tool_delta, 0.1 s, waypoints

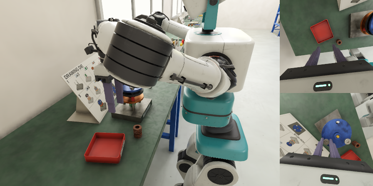R -113 376 852, 0 100 0, 50 0 -87, 24. L -102 328 537, 0 100 0, 35 0 94, 54. Base. Camera 1394, -2 47 88, 100 5 0

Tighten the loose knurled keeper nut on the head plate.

R500500499500500583476 L500500500500500500500 B500500500
